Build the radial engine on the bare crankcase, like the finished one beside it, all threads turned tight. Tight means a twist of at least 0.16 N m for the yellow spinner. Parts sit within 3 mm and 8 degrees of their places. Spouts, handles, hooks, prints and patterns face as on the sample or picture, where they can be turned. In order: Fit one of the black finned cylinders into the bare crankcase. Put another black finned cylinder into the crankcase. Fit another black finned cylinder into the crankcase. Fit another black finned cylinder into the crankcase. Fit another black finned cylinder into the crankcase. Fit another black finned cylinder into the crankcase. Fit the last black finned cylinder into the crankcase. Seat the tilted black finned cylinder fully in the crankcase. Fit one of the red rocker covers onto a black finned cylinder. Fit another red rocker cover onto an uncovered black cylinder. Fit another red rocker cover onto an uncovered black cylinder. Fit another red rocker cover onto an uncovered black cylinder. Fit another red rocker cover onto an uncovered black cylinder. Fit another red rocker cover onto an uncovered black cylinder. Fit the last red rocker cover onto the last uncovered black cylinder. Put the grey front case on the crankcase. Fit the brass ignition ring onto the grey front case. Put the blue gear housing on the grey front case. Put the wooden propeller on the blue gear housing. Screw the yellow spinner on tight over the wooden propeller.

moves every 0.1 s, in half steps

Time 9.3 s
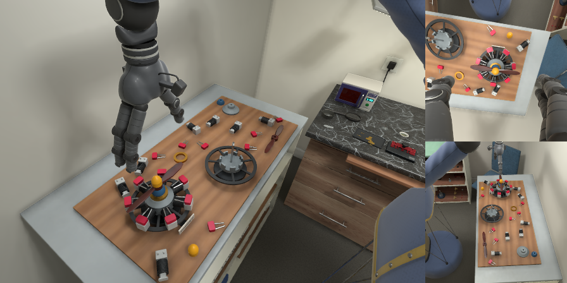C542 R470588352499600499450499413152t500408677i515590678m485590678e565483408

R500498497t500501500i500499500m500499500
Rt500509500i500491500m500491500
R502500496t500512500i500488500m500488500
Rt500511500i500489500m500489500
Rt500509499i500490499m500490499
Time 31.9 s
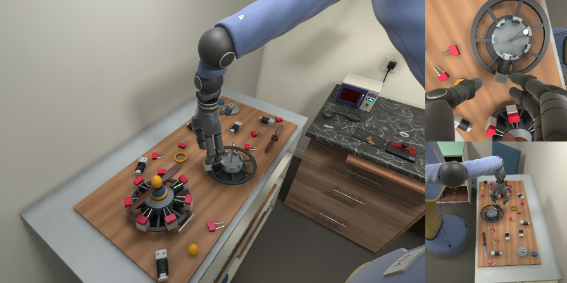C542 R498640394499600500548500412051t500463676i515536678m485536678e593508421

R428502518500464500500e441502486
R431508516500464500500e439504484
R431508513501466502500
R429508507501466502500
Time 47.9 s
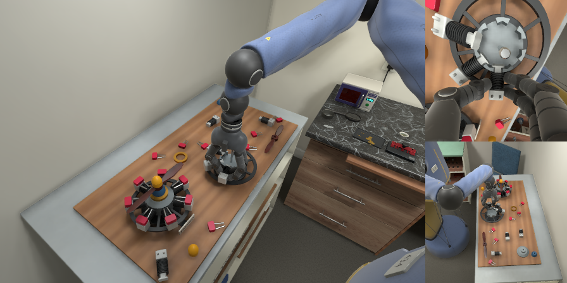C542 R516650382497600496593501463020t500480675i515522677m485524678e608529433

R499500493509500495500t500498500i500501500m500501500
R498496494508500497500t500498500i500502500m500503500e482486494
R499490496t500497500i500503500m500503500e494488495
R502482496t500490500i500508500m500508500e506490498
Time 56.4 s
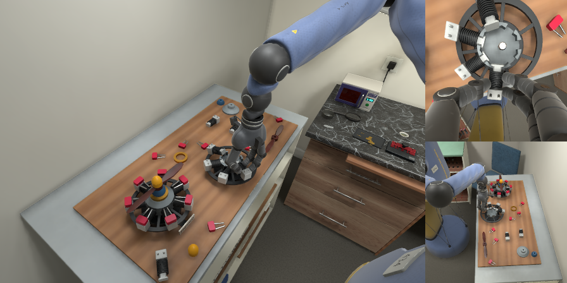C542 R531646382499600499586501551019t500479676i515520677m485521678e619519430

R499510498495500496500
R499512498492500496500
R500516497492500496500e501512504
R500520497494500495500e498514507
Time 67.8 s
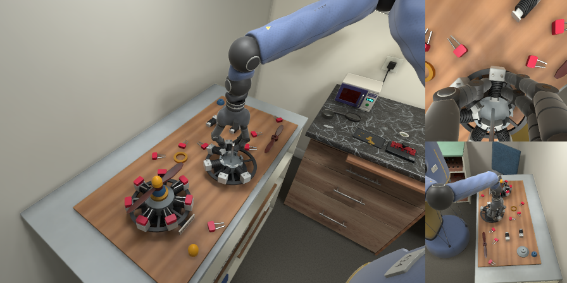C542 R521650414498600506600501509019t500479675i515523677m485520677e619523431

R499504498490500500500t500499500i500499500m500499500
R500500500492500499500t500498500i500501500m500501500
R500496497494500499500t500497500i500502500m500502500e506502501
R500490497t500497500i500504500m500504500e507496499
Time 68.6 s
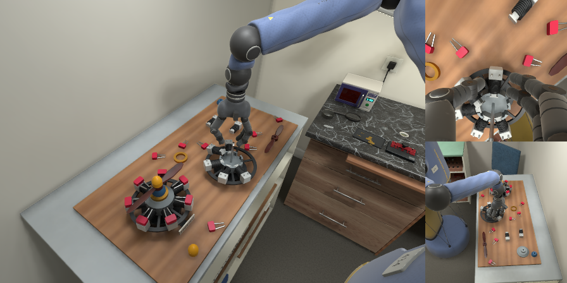C542 R522644416499600499600501505046t500466676i515535678m485533678e624520430

R515490562500530500500e525510503
R518506572502534499500
R518510572502536499500t500499500
R516510569502536499500
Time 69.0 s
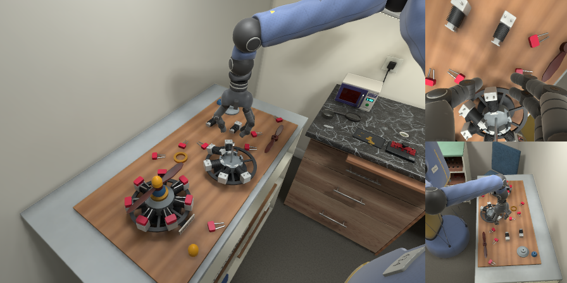C542 R526644431499600499598501481051t500462676i515536678m485536678e629523431

R517510568502534499500
R517510568503534500500
R519512569503534500500e509518505
R518512565502532499500
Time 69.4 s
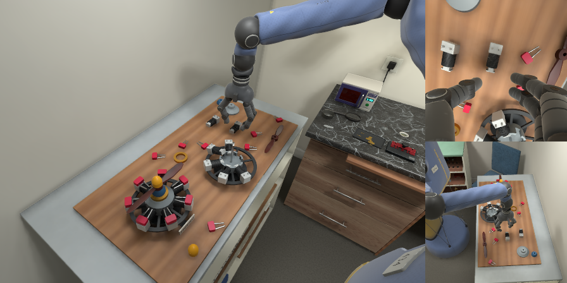C542 R530647447499600500590500456052t500462676i515536678m485536678e632527432

R513512556502528499500
R508512537503518500500
R505510516
R502506503
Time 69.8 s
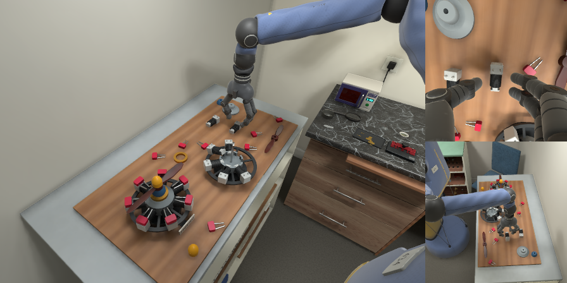C542 R532650456499600500583500444052t500462676i515536678m485536678e633530433

R500500497502500499500
hold
hold
R500502497t500504500i500496500m500497500
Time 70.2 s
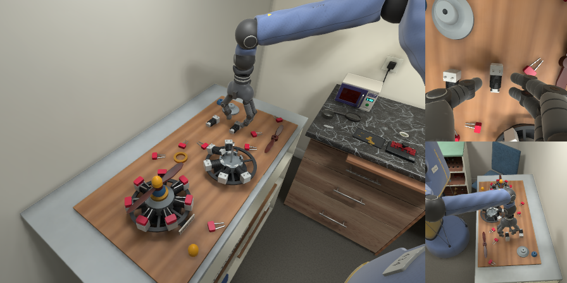C542 R532651456500600500583500444052t500462676i515536678m485536678e632530433

R500510497t500505500i500495500m500496500
R499520498
R499524498t500505500i500495500m500496500
R499522496t500505500i500495500m500496500
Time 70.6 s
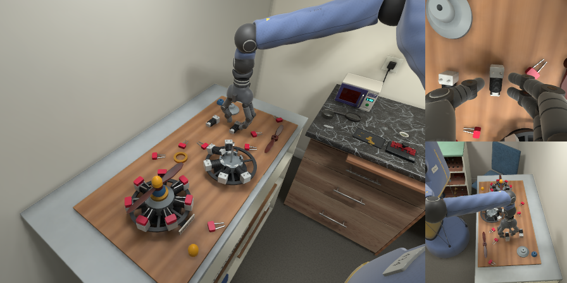C542 R532655456500600500583500444042t500467676i515531678m485532678e632532434

R499518496t500505500
R500512497t500505500i500496500m500496500
R499506498t500505500i500496500m500496500
R499502498t500505500i500496500
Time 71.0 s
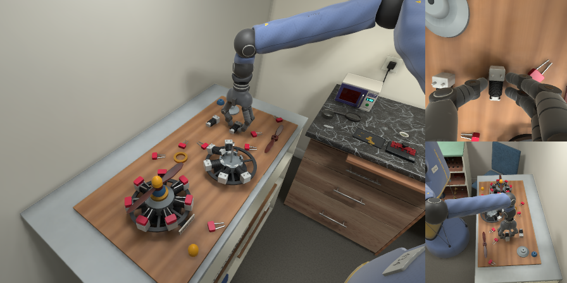C542 R532659456500600500583500444031t500473676i515526678m485528678e631534435

Rt500505500i500496500m500496500
Rt500505500i500496500m500496500
Rt500499500i500501500
Rt500499500i500501500m500496501
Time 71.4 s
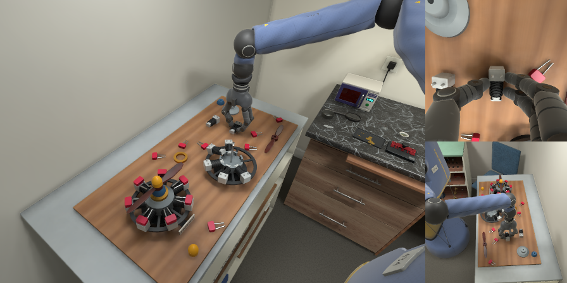C542 R532659456500600500583500444025t500477677i515524678m485524678e631534435

R500496497t500506498i500496499m500498499
R500488497t500518494i500486496m500489497e499494498
R502478493t500528488i500479493m500482493
R507464477500502500500t500528487i500477491m500479492
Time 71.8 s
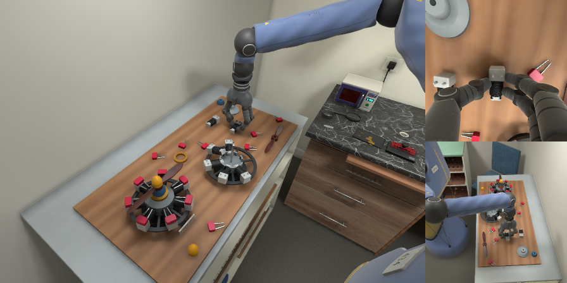C542 R532657456500600500583500444020t500480676i515523678m485522677e631532434

R516456455500504500500t500528487i500476491m500478492
R526458429500510500500t500527487
R531464410500514500500e542488492
R527470398500516500500e532488493
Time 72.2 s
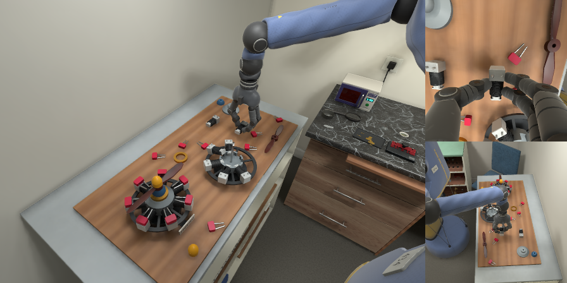C542 R537649442499600501579501438019t500480676i515523678m485521677e640529432

R513470393497516500500e516490495
R499472392497516500500e499488496
R487474396497516500500
R483478407499514498500
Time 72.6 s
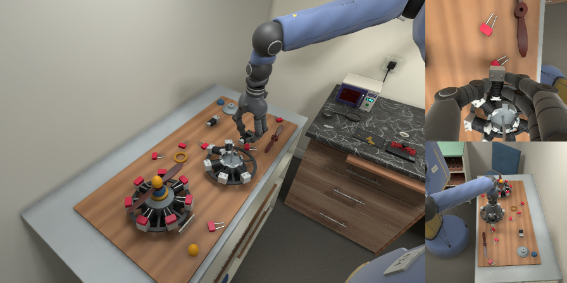C542 R538644423499600501572502430019t500480676i515523678m485521677e640526431

R483486422499510498500
R486500450497506500500
R494510477
R498508491
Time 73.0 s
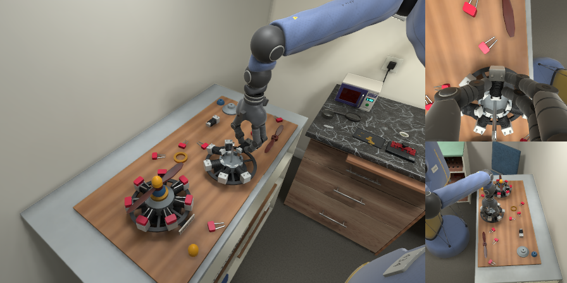C542 R535643409499600500567501426019t500480676i515523678m485521677e636525431

hold
hold
hold
hold
R500500497497502502500
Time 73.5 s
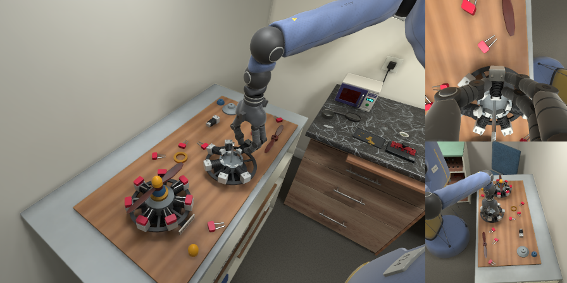C542 R535644409499600500567500426019t500480676i515523678m485521677e635525432

R500502497495504506500
R500504497
R499508496500502500500
R496510495503500498500
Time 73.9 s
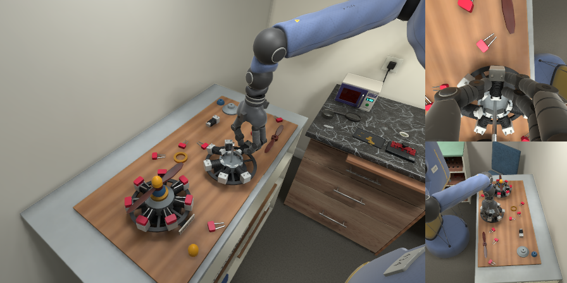C542 R535645409497600498565500424019t500480676i515523678m485521677e638528432

R496510495505500496500e476494498
R499512496505500494500e472494499
R499514496507500492500
R500518497505500494500
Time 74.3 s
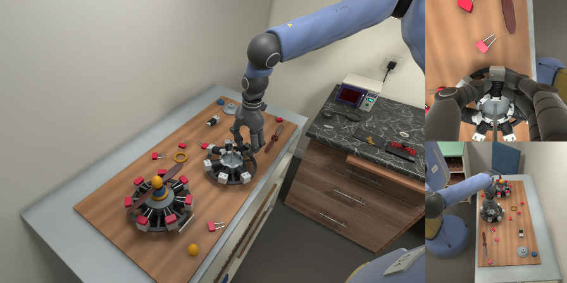C542 R534648408501600501565501424019t500480676i515523678m485521677e632526432

R500520497505500496500
R502520496
R499516496i500475490m500479492
R499514496i500476490m500480492
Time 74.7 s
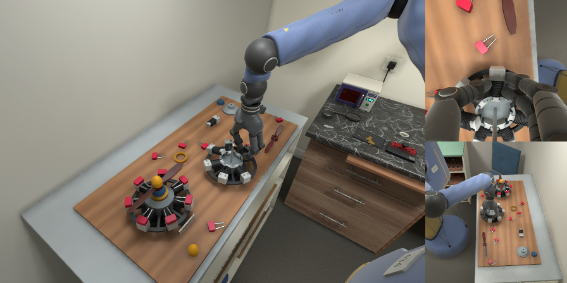C542 R534650408502600503565501424019t500481676i515523678m485521677e630527432

R499516496499500498500
hold
hold
R502508496497500502500t500514494i500488496m500489497
